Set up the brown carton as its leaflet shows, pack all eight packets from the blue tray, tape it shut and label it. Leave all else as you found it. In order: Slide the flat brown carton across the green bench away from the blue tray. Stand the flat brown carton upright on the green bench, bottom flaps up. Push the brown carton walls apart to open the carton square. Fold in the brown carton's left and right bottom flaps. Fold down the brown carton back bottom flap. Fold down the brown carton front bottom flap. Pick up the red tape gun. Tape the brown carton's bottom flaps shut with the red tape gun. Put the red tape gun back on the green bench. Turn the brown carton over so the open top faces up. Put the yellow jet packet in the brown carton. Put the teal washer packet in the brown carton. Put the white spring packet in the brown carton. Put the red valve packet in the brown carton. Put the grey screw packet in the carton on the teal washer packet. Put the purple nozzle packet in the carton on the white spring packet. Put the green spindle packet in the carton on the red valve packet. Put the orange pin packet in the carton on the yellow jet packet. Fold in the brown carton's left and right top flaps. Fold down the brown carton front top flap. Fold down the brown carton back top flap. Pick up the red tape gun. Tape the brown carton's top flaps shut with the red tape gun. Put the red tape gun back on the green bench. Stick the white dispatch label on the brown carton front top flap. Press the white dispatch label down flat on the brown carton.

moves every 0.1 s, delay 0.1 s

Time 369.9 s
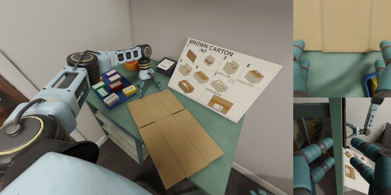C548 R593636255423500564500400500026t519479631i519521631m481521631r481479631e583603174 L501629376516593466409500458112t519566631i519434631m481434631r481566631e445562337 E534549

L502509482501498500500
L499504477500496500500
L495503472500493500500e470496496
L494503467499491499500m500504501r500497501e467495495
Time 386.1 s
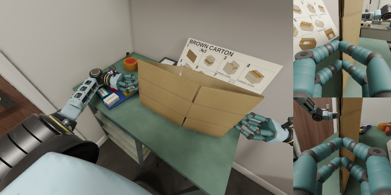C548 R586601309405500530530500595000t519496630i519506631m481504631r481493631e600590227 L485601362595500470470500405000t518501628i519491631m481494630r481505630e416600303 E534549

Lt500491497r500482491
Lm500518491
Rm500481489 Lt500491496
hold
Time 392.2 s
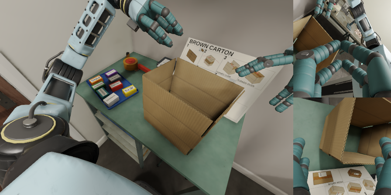C548 R573552310454588494421462547112t519434631i519566631m481566631r481434631e601536244 L516533331570539441483428433000t518504630i519491631m481493630r481507630e428562333 E534549

R488453492509488461500e471429493 L523527493497483528500
R490459493507491465500e469438491 L514518495499489517500
R493467494506494472500e472452491 L507509497
R496480496504497483500e482472494
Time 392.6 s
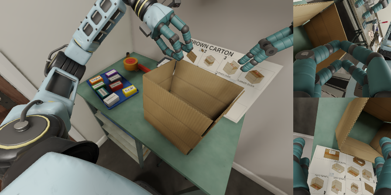C548 R571539308493600498406494535112t519434631i519566631m481566631r481434631e593515241 L522540330567555449511426434000t518504630i519491631m481493630r481507630e431558334 E534549

hold
hold
hold
hold
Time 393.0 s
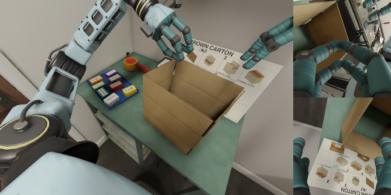C548 R570536308500600500406500534112t519434631i519566631m481566631r481434631e590512240 L523540330567555450512426434000t518504630i519491631m481493630r481507630e431558334 E534549

hold
B499504497
B498513489
B496524479
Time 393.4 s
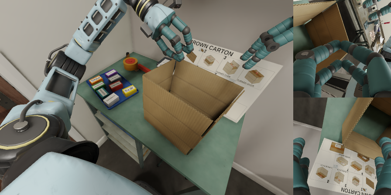C548 R570536308500600500406500534112t519434631i519566631m481566631r481434631e590512241 L522540330566555450512426434000t518504630i519491631m481493630r481507630e430558335 E534549

B495535469
B493544462
B493553455
Lm500504499 B492558450
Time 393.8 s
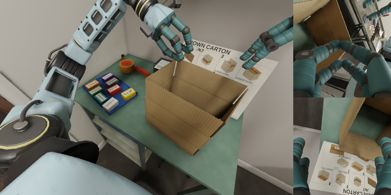C548 R570536308500600500406500534112t519434631i519566631m481566631r481434631e590512241 L522540330567555450512426434000t518504630i519491631m481493630r481507630e431558335 E534549

B492562446
B491564445
B492564445
B492561447
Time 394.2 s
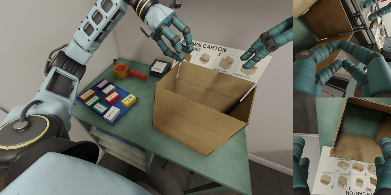C548 R570536308500600500406500534112t519434631i519566631m481566631r481434631e591512241 L523540330567555450512426434000t518504630i519491631m481494630r481507630e431558335 E534549

B493557450
B493551456
B494543463
B495533471
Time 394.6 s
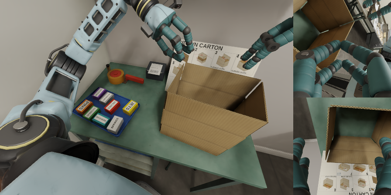C548 R571536308500600500406500534112t519434631i519566631m481566631r481434631e592512240 L523541330567555450512426434000t518504630i519491631m481494630r481507630e432558334 E534549

B497522480
Li500504498 B498511490
hold
hold
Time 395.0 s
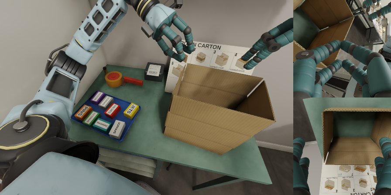C548 R571536308500600500406500534112t519434631i519566631m481566631r481434631e592512240 L523540329567555450512426434000t518504630i519491631m481494630r481507630e432558334 E534549

hold
hold
hold
hold
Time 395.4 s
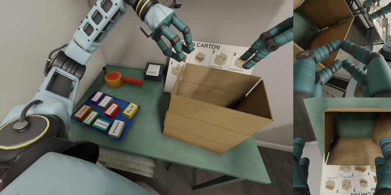C548 R570536308500600500406500534112t519434631i519566631m481566631r481434631e591512240 L523540330567555450512426434000t518504630i519491631m481494630r481507630e431558334 E534549

hold
hold
R501501498 L501501498
R500506498e499507501 L500506498e501507500
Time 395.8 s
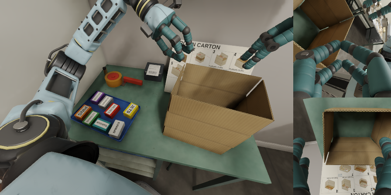C548 R570536308500600500406500534112t519434631i519566631m481566631r481434631e591512240 L523541330567555450512426434000t518504630i519491631m481494630r481507630e431558334 E534549

R500515498e499516501 L500514499e501515500
R500522498e499524501 L500522499e502523501
R500524499e499526502 L500524499e502526501
R500520499e499522502 L500521498e502522500
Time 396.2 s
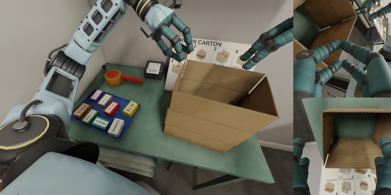C548 R570536308500600500406500534112t519434631i519566631m481566631r481434631e591512240 L523541330567555450512426434000t518504630i519491631m481494630r481507630e431558334 E534549

R500512498
hold
hold
hold
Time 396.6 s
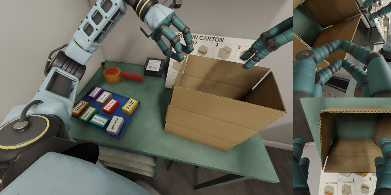C548 R570536308500600500406500534112t519434631i519566631m481566631r481434631e591512240 L522541330567555450512426434000t518504630i519491631m481494630r481507630e431558334 E534549

hold
hold
E490498
E469494
E446489
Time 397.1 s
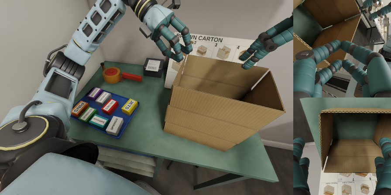C548 R568536310500600500405500530112t519434631i519566631m481566631r481434631e590512244 L519541331568555452514426434000t518504630i519491631m481494630r481507630e428559332 E532548

E437487
E450490
hold
hold
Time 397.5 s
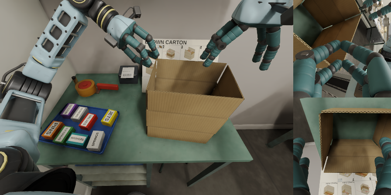C545 R549537323500600500400500509112t519434631i519566631m481566631r481434631e586513263 L497542332577555468528426439000t518504630i519491631m481494630r481507630e408559314 E519546

hold
hold
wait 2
R501505499500499500500 L494504498498494505500m500503498
R502511499500499499500e502501498 L486510496495487509500
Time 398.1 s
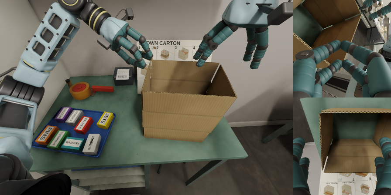C545 R548537324500600500400500508112t519434631i519566631m481566631r481434631e585513264 L496542332578555469529426440000t518504630i519491631m481494630r481507630e406559312 E518546

R503517498500498499500e505500496 L477516495491478514500
R503521498e507501496 L472520494487473515500
R503523497500500500500 L469521493484470515500m500503499
R504523498 L469521493483469513500
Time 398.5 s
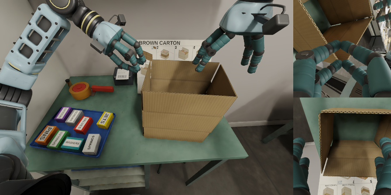C545 R548543324501600500400501506112t519434631i519566631m481566631r481434631e588513263 L489547332575563481552426457000t518504630i519491631m481493630r481507630e396557305 E518546

R504520499500502501500 L473519494484472510500
R504516499500503501500 L478516495486476506500
R502510499 L486510496491485503500
hold
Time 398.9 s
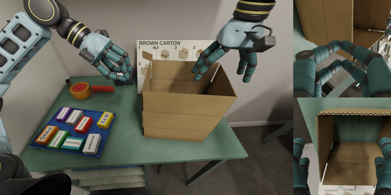C545 R549549324500600500400500508112t519434631i519566631m481566631r481434631e591516263 L480553331572569493568427489000t518504630i519491631m481493630r481507630e387554295 E518546

hold
hold
L501500499500500501500
hold
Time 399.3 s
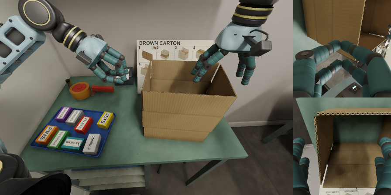C545 R550550324500600500400500509112t519434631i519566631m481566631r481434631e591516263 L479554330572569494569428494000t518504630i519491631m481493630r481507630e386554294 E518546

hold
hold
R504512497 L510506497
R507524495 L519514496
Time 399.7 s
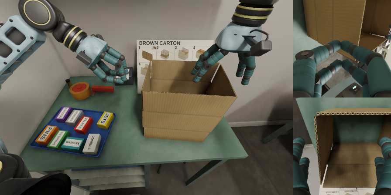C545 R550550324500600500400500509112t519434631i519566631m481566631r481434631e591516263 L479555330572570494569428494000t518504630i519491631m481493630r481507630e387554294 E518546

R510533494 L527520495
R510533494e515511495 L529520495
R500524496 L528515495m500504498
R489513498500501500500 L525508495i500505498r500496498
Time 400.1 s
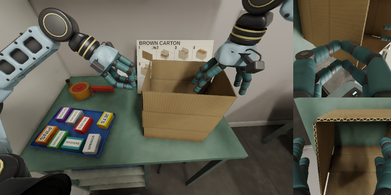C545 R552561323500600500400500509112t519434631i519566631m481566631r481434631e596520261 L488561329571570493570428494000t518504630i519491631m481493630r481507630e389557298 E518546

R479506500 L527503495
R474506501 L529502495m500504499
R474509502 L532506496
R477512501 L533511496m500504499
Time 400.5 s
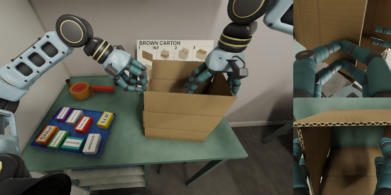C545 R545563323501600500400501510112t519434631i519566631m481566631r481432630e593520265 L497562328571570493569428494000t518504630i519491631m481493631r481505629e396559304 E518546

R481514500r500503501 L532517496
R485515500r500504502 L530522496r500499500
R489514500 L526525497m500505498
R492513500r500507503e497502503 L522525497
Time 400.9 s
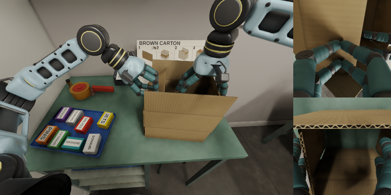C545 R539567324502600500400502510112t519432630i519566631m481566631r481430629e590521268 L506568327571570493569428493000t518504630i519491631m481493630r481506630e402562309 E518546

R495512499r500508503 L517523497
R496512499t500504501r500508503 L513520497i500504499m500503499
R494514499r500508503 L509515498
R491517500 L506510498i500503499
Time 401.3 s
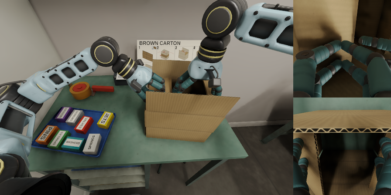C545 R537570324502600500400502510112t519434631i519566631m481566631r481433631e589521268 L510574327571570494569428494000t518505630i519493630m481494630r481506630e404565310 E518546

R490520500t499502501 L503506499500501500500
R491523500 Li500502499
R493523499 L500500499t500498499
R495521499 L500497499
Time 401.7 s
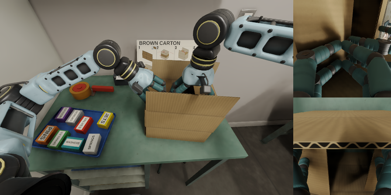C545 R534576325501600500401501510112t518434631i519566631m481566631r481434631e587523270 L511576327571570493569428493000t518505630i519492630m481493630r481506630e403565310 E518546

R497516499 L499495499t500499499
Ri500501500
hold
Rt501503502
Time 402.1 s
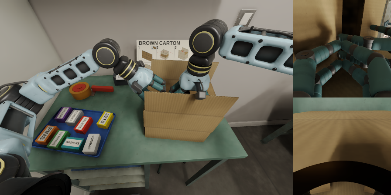C545 R533580325501600500400501510112t518433631i519566631m481566631r481435631e587525271 L510574327571570493569428493000t518505630i519492630m481493631r481506630e403565310 E518546

Rr500505502
Ri500501499
Rm500501500 Lt500498500
Rr500502501 L499497499
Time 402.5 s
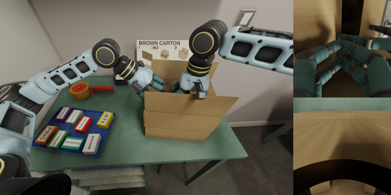C545 R533580325501600500400501510112t519433631i519566631m481566631r481436632e587525271 L510574327571570493569428493000t518505630i519492630m481493631r481506630e403565310 E518546

Rt500504501 L493482501501500500500
Rr500501501 L487465505504502500500t500499499m500502499r500498499e497485501
Rm500501499 L483452516517511501500t500507501i500496500m500495500r500506501
Rt500503500 L483447527531520503500t500521502i500482502m500481502r500520502
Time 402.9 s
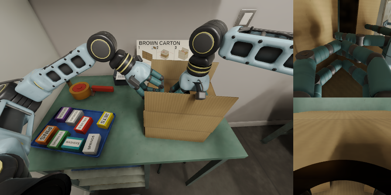C545 R533580325501600500400501510112t519435632i519566631m481565632r481436632e587525271 L507566329571570495569429487000t518506630i519491630m481492631r481507630e403561310 E518546

Rt500502500r500501500 L486449537542528504500t500529501i500474501m500473501r500528501
Rt500501500m500502499r500500499 L491455543548531504500i500478500m500476500
L500463550550532504500m500486499
Rt500499500 L509471555551532504500
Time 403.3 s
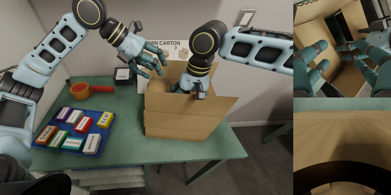C545 R533580325501600500400501510112t519436631i519566631m481565631r481435632e588525271 L503551342569572507558451435051t518534631i519467631m481467632r481533631e409556314 E518546

L520480560549530504500
Rt500499500i500502499m500503499r500499500 L529487563547529504500
Rt500498500 L535493564545527504500t500499500m500501500e538494515
L535498562543525503500i500501500r500499500
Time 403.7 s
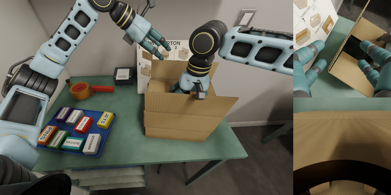C545 R533580325501600500400501510112t519436632i519566631m481565631r481435631e588525271 L511545363571568520531496405054t518535631i519465631m481465631r481535631e420554320 E518546

Rt500498499 L528511547534520502500
Rt500498499 L518524528524513501500
Rt500497499i500501500m500503499 L509525506513506501500
Rt500497499 L502516490
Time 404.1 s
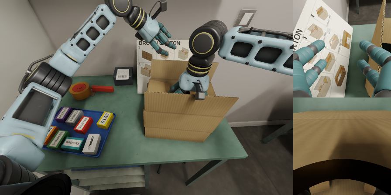C545 R533580324500600500400500510112t519435632i519567631m481566631r481434631e587525271 L518550375574562527512527404052t518534631i519466631m481465631r481535631e425556321 E518546

L499506478
Ri500501500 L498503472
L498504471
Rt500497499 L498508471
